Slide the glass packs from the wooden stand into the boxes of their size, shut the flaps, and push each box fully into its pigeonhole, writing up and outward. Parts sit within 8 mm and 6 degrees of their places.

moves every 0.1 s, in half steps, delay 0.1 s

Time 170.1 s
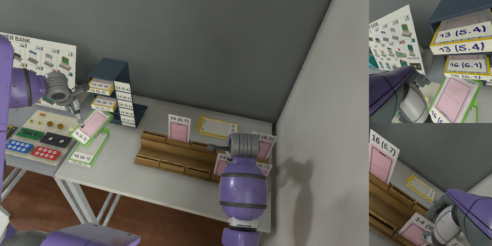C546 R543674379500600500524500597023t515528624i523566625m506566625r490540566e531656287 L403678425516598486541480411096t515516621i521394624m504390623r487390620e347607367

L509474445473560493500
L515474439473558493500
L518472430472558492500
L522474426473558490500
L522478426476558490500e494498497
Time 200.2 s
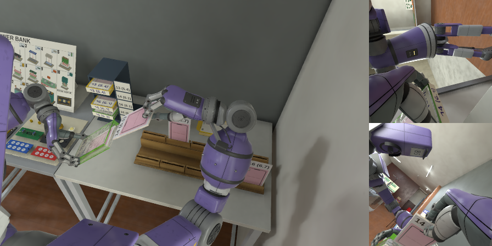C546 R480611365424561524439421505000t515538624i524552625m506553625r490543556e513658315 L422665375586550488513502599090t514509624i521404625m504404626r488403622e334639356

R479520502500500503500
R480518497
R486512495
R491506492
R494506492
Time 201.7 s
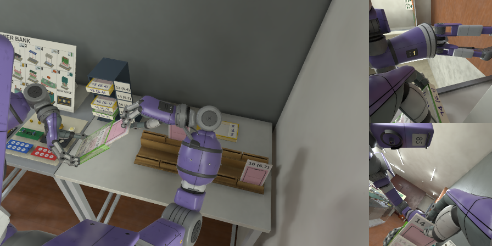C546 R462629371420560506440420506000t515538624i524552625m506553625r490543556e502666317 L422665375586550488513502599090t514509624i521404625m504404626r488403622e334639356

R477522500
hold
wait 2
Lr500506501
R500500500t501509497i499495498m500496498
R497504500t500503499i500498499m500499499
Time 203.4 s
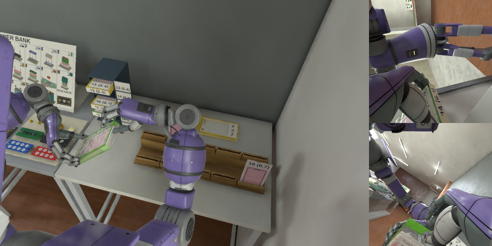C546 R451633373426567506434425506023t515527624i524566625m506566626r490540563e498668318 L422665375586550488513502599090t514509624i521404625m504404626r487404622e334639356

R507518498501500499500
R518510498i499500500r500500501
R524504498
R525506497
R525510497
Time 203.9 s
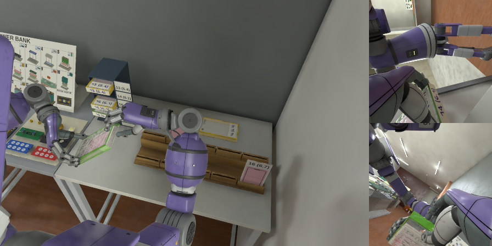C546 R454637373426567507433426506023t515528624i523566625m506566626r490540566e498669316 L422665375586550488513502599090t514509624i521404625m504404626r487404622e334639356

R521518498
R513522498
R501520499
R494516500
R493512502
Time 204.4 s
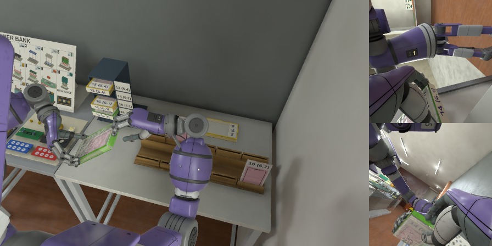C546 R457641372426567507433426506023t515528624i523566625m506566626r490540566e500670313 L422665375586550488513502599090t514509624i521404625m504404626r487404622e334639356

R493508502
hold
R497502500i501501500m501501500
R507492498m501502500
R516482498i501502501
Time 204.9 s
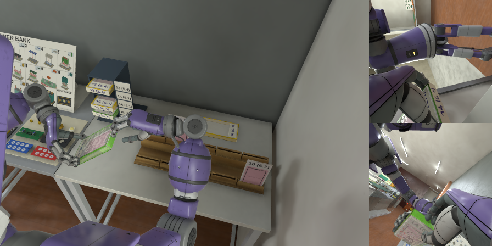C546 R457642372426567507434425506022t515528624i523565625m506565625r490540566e499671313 L421665375585550488513502599090t515509624i521404625m505404626r487404622e334639356

R511486500m500501500
Ri499500500 Li500530500r500505500
R500498500m499499500
hold
hold
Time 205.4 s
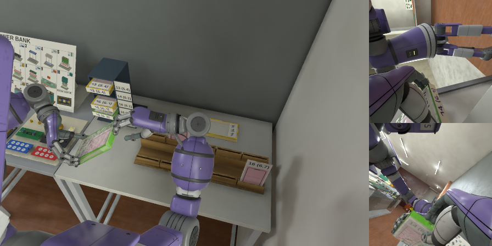C546 R459640372426567507433426506024t515528624i523566625m506566625r490540566e500669314 L422665375586550488513502599090t515509624i521404625m504404626r487404622e334639356

hold
R520486497499502501500 L497500503496488504500
R538480495499506501500 L494498506492476511500
R540522494497524509500 L492496509487462516500
R528576494495542517500 L489498511485452519500
R507606496493552516500e449584389 L487498513482448521500
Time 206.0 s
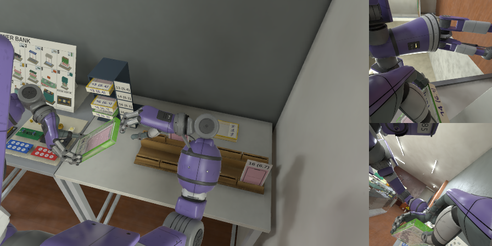C546 R465640372425565512436424512023t515528624i523566625m506566625r490540566e503671310 L421665377583556499495508600090t514509624i521404625m504404626r487404622e329638353

R484612499489556509500e429576386 L487494513482446521500i499530499r501506501
R460610506484554499500e435556392 L487496516483444523500
R444602509480550492500e454536402 L489496514483444523500
R435592512479544488500e468522418 L490496516482444521500
R435578512480538486500e472512442 L490498516482446521500
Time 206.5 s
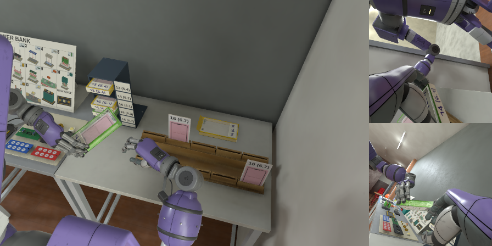C546 R459669374436565540455425549023t515528624i523566625m506566625r490540566e488688280 L417665382561575527444517581090t514509624i521405625m504404626r487404622e319631346

R445560511484528487500e480506463 L492496517480446523500
R459542508489520489500e488504480 L492496520480446523500
R477522503e494502492 L496498530480444523500
R493506502499504499500e499500499 L501500545482446521500
L509500565487460516500
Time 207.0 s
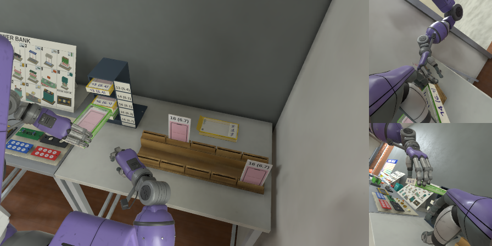C546 R447684376453576545462437568023t515528624i523566625m506566625r490540566e483690271 L413665388525590535408511538090t514509624i521405625m504404626r487405622e317623346

L517502580492472511500
L518502576496486507500e547496540
L515502565e541496532
L512502545500498500500
L512500531
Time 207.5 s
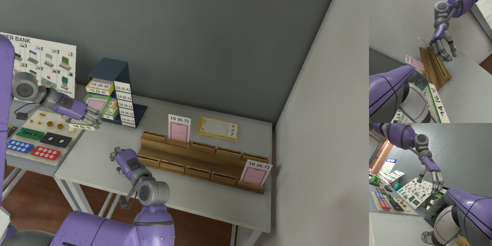C546 R447684376453576545463437568023t515528624i523566625m506566625r490540566e484690271 L416666407509594532401504516090t514509624i521405625m504404626r487405622e328622357

L512500520
L510500513
L504500510503504500500
L499500516503506500500
L493500524501508499500
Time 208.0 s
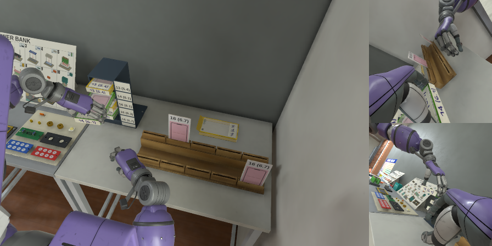C546 R447684376453576545463437568023t515528624i523566625m506566625r490540566e484690271 L419666413509594532401504517090t514509624i521405625m504404626r487404622e333623360

L492502534501510499500
L495506545506510500500
L501510554511508500500
L508510558514504497500
L511512558514502497500
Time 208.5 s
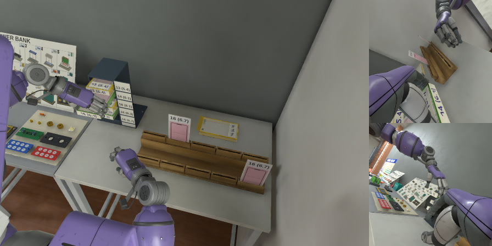C546 R447684376453576545463437568023t515528624i523566625m506566625r490540566e484690271 L418667424513593535403504525090t514509624i521405625m504404626r487404622e339625362

L511510552511500497500
L510508544510500498500e530500512
L507506524
hold
L500498500
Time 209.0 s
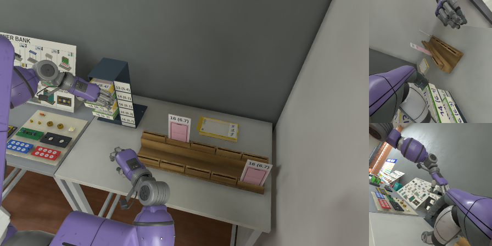C546 R447684376453576545463437568023t515528624i523566625m506566625r490540566e484690271 L420670436515589543404503526090t514509624i521405625m504404626r487404622e347627366

hold
L500500500t500471504i499523501m500509500r500503500
Lt500491502i500508501m500503500r500501500
Lt500501500i500499500m500499500r500499500
Lt500501499i500499500m500499500r500499500
Lt500501499i500498500m500498500r500498500
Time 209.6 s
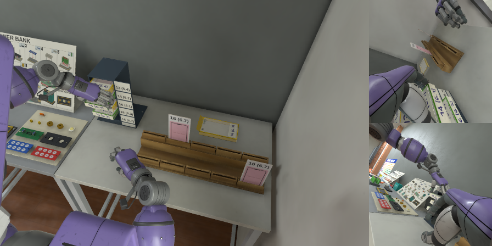C546 R447684376453576545463437568023t515528624i523566625m506566625r490540566e484690271 L420670436515589543404503526092t514511623i521404625m504404626r487404622e347627366

Lt500502499i500498500m500498500r500497500
Lt500506497i500494500m500493500r500493500
Lt500506497i500489497m500489498r500488498
Lt500503498m500491497
hold
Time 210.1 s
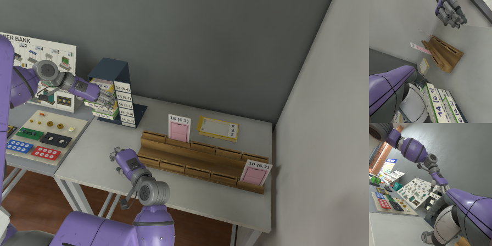C546 R447684376453576545463437568023t515528624i523566625m506566625r490540566e484690271 L420670436515589544404503526096t515517620i521395624m504395626r487395622e347627366

L499500499t500498501
L494496486489500503500m500499500
L490492470475500506500
L490488465470500507500
L494490466472500509500
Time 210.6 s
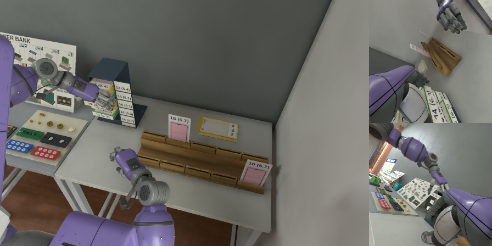C546 R447684376453576545463437568023t515528624i523566625m506566625r490540566e484690271 L419669433513593535403504526096t515516621i521390622m504390623r487390620e347625366

L517496474483500506500
L539500485
L545502497
L540500508
L526500519508500497500
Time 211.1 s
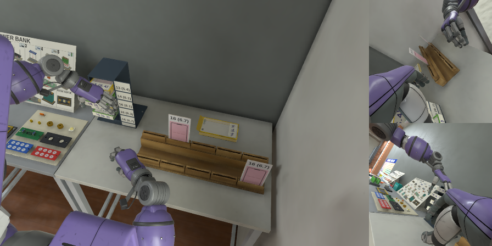C546 R447684376453576545463437568023t515528624i523566625m506566625r490540566e484690271 L424668426509597523403503526096t515516621i521390622m504390624r487390620e352624368

L514500525520500494500
L507502530525500494500e490502496
L506502531524500493500
L507500527516500496500
L506500520
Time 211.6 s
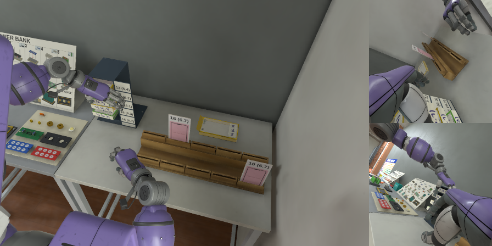C546 R447684376453576545463437568023t515528624i523566625m506566625r490540566e484690271 L429668434513592538404503526096t515516621i521390622m504390624r487390620e355625368

L503500511
L500498500499500501500
L493490479489498503500
L484476456479494505500
L464460440483478503500
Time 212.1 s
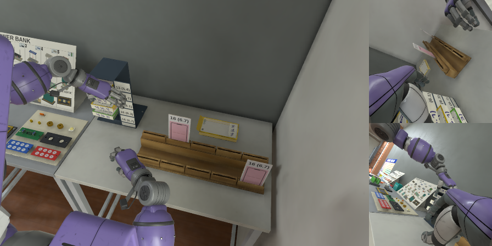C546 R447684376453576545463437568023t515528624i523566625m506566625r490540566e484690271 L430667435512592537403503525096t515516621i521390622m504390624r487390620e356624369

L448448430492462500500e393462466
L437444424500448497500
L431440422506440497500
L434440424507440496500
L438444431507442496500
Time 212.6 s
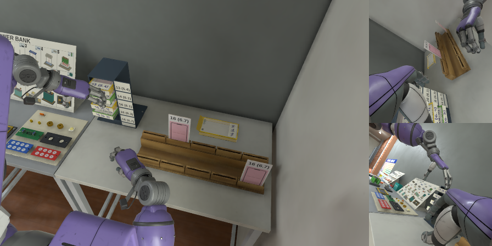C546 R447684376453576545463437568023t515528624i523566625m506566625r490540566e484690271 L414653416499594535401504486096t515516621i521390622m504390624r487390620e329614358

L450454445507452498500
L464466462504466499500
L481484482501482499500
L494496494
hold
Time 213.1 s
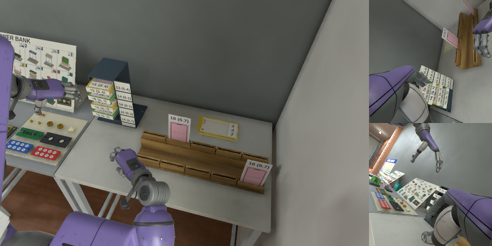C546 R447684376453576545463437568023t515528624i523566625m506566625r490540566e484690271 L402642403488592538414509450096t515516621i521390622m504390624r487390620e317610348

hold
hold
hold
B502500496
B505500488
B509500478
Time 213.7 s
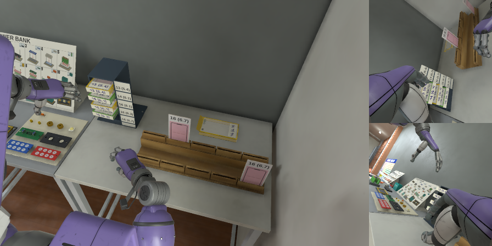C546 R448684376453576545463437569023t515528624i523566625m506566625r490540566e484690271 L403642403487592538414509450096t515516621i521390622m504390624r487390620e318610349

B512500469
B516501460
L501500501 B519501452
B522500444
B524500439
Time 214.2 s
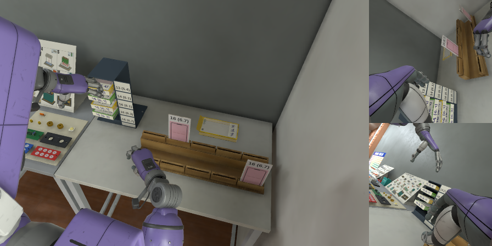C546 R463684378460576551473437573023t515528624i523566625m506566625r490540566e485690270 L422642411492592539408509462096t515516621i521390622m504390624r487390620e331610368

B527500432
B528499428
B530499424
B530500423
B532500420
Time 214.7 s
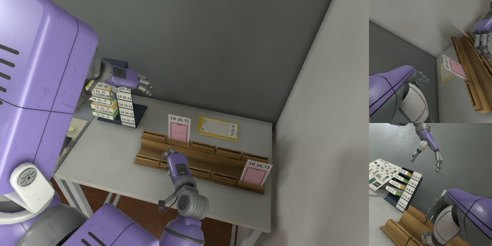C546 R494684377474576559492437577023t515528624i523566625m506566625r490540566e487690266 L463642419503592540401508487096t515516621i521390622m504390624r487390620e363610401

B532499419
B531499422
B530499423
B528500427
B527500432
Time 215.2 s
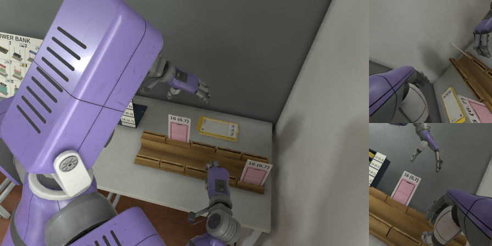C546 R528684365493576564516437576023t515528624i523566625m506566625r490540566e488690262 L511642415514592537402508518096t515516621i521390622m504390624r487390620e411610428

B526500435
B523500442
B520500449
B517500457
B514500464
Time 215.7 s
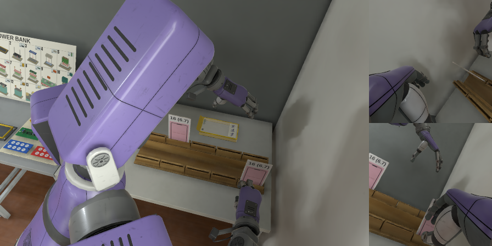C546 R552684350508576564533437570023t515528624i523566625m506566625r490540566e488690259 L546642402523592533409508540096t515516621i521390622m504390624r487390620e452610438

B510500473
B506500483
hold
hold
hold
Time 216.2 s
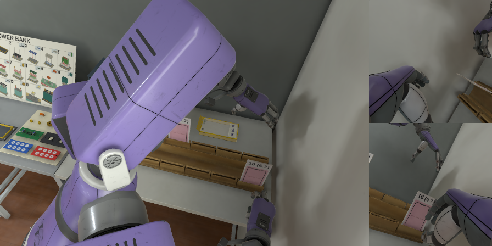C546 R559684342514576563540437567023t515528624i523566625m506566625r490540566e488690257 L559642395525592530413508548096t515516621i521390622m504390624r487390620e468610439

hold
hold
L503506511500486500500
L503512523497472500500
L505520535494458500500
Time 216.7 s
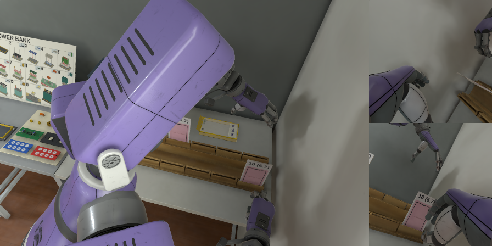C546 R559684342514576563539437567023t515528624i523566625m506566625r490540566e487690257 L558643396524592531411508544096t515516621i521390622m504390624r487390620e468610439

L506524545496446499500
L509530551497438500500
L511534549496438501500
L511542552496438501500e532508490
L509546554496438499500
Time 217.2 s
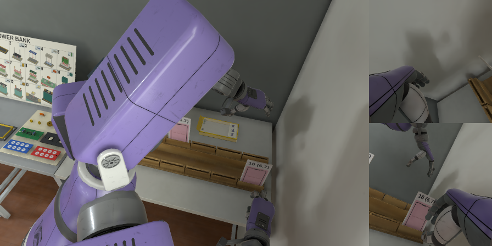C546 R559684342514576563539437567023t515528624i523566625m506566625r490540566e487690257 L559650408507593535401509495096t515516621i521390622m504390624r487390620e473613437

L508552552496438499500
L508562552496438501500
L508572555496438501500
L508580555497438500500
L508590555497438500500e542534474
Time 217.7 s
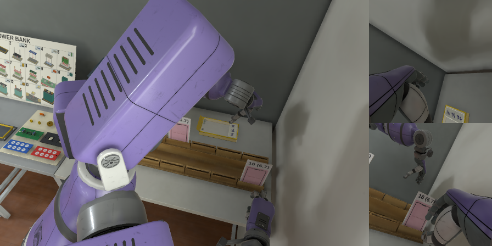C546 R559684342514576563539437567023t515528624i523566625m506566625r490540566e487690257 L561664421489595529417507444096t515516621i521390622m504390624r487390620e482619434

L508594552497440500500e542536471
L506596551496442499500e542544468
L506598548496446499500e541546464
L505578532497464500500
L502558516500482500500
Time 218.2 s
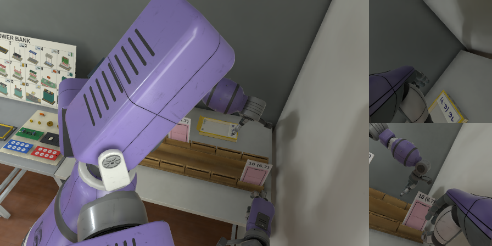C546 R559684342514576563539437567023t515528624i523566625m506566625r490540566e488690257 L562691437475596513466504406096t515516621i521390622m504390624r487390620e494630425

L500530506501494499500
hold
hold
L500500500500500500500
L500504500
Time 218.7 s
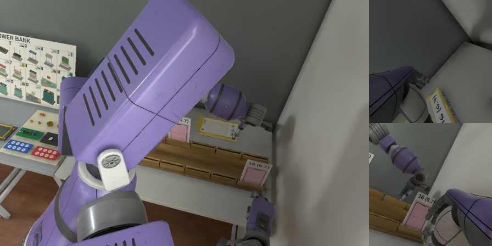C546 R559684342514576563539437567023t515528624i523566625m506566625r490540566e488690257 L562699439474596511474504403096t515516621i521390622m504390624r487390620e496634422

L500522500
L500542500
L501540499
L500530500
L500522500
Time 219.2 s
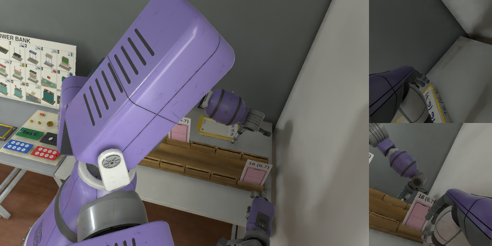C546 R559684342514576563539437567023t515528624i523566625m506566625r490540566e487690257 L562707439474596511474504403096t515516621i521390622m504390624r487390620e497637420

L500514500
hold
L500502500
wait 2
Lt500498501i500504502m500504501r500503502
Lt500493503i500509503m500509501r500509502
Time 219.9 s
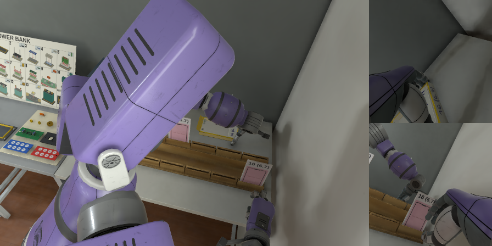C546 R559684342514576563539437567023t515528624i523566625m506566625r490540566e488690257 L562709439474596511474504403096t515516621i521390622m504390624r487390620e497639419

Lt500489504i500513503m500512502r500513501
Lm500510501r500512500
Lt501494501i500503500r500504500
Lt501504499i500499500m500505500r500499500
Lt501489502i500508501m500503500r500502500
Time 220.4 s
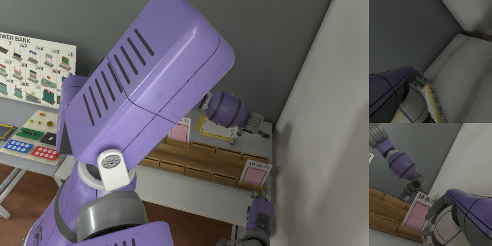C546 R559684342514576563539437567023t515528624i523566625m506566625r490540566e488690257 L562709439474596510474504403094t514511623i521402625m504402625r487403622e497639419

Lt501471504i500518502m500507500r500504500
Lt501456502i499525501m500511500r501506501
Lr501507501
L500498500t502455502i500528499m500517499
L500476500500500500500i500528499
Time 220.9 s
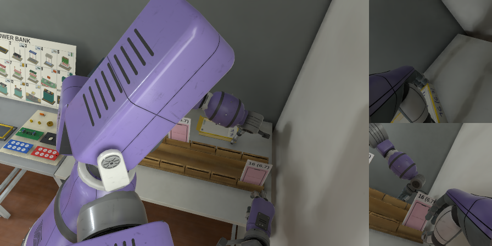C546 R559684342514576563539437567023t515528624i523566625m506566625r490540566e488690257 L562709439474596510474503403089t514508624i521404625m504404625r488403622e497639419

L500448497497504500500
L493422482487516504500e479454533
L484410465479530510500
L480410452470542513500
L477418444465548516500t499455501r500506500
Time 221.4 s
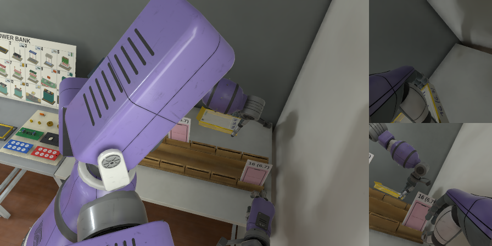C546 R559684342514576563539437567023t515528624i523566625m506566625r490540566e488690257 L560691433471596504459491409089t516509624i521404625m504404625r488404622e492630426

L478420442463550515500
L478422439463550515500
L478426439463552515500
L478428439466552512500e490470507
L478428439466554509500e492472506
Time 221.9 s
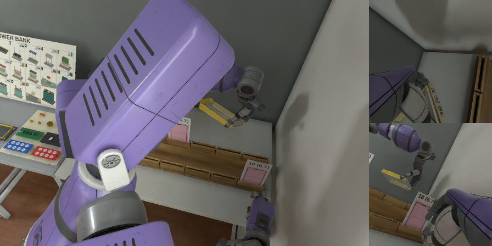C546 R559684342514576563539437567023t515528624i523566625m506566625r490540566e488690257 L553670417458590490427460446089t515508624i521404625m504404625r487403621e485622432

L477434438469556506500e496480504
L477442441472556503500e497488503
L478442442472558500500e500488500
L478444439472558498500
L478450439473556496500t499456502r500507501
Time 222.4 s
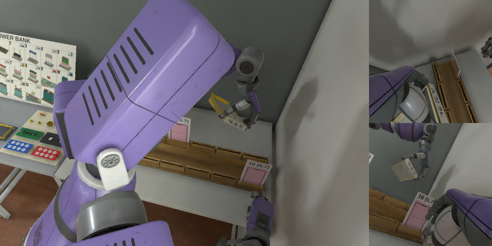C546 R559684342514576563539437567023t515528624i523566625m506566625r490540566e487690257 L547652400450586492413450503089t515508624i521404625m504404625r487403621e483616433

L478452442474558492500
L477456444476558490500
L477460444477556489500
L477462444477558486500
L475462445476558485500
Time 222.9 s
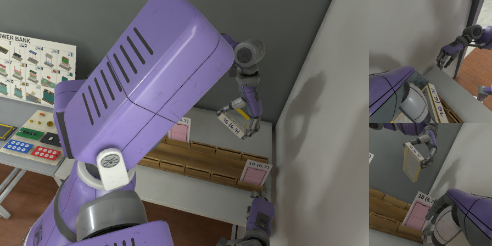C546 R559684342514576563539437567023t515528624i523566625m506566625r490540566e487690257 L541640385456590499427465558090t514509624i521404625m504404625r487403622e484616433

L475466445477554483500
L477470447479554482500e511502494
L475472448480556480500
L475474448481554479500
L475478448481552476500
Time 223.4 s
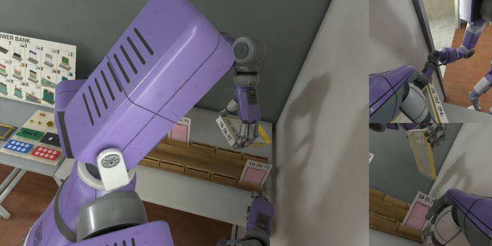C546 R559684342514576563539437567023t515528624i523566625m506566625r490540566e487690257 L535632371471596500460488591090t514509624i521404625m504404625r487403622e488617431

L477480449480554475500
L475482451480552475500
L475484451481552473500
L475484454481552473500
L475484454481552473500
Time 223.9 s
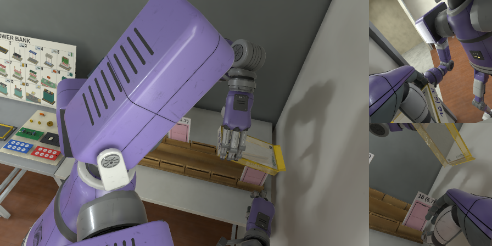C546 R559684342514576563539437567023t515528624i523566625m506566625r490540566e487690257 L528626355497599490516511598090t514509624i521404625m504404625r487403622e494621427

L480488458481546476500e525510480
L484490465486538480500
L488492478490526487500
L494496489494512494500
hold
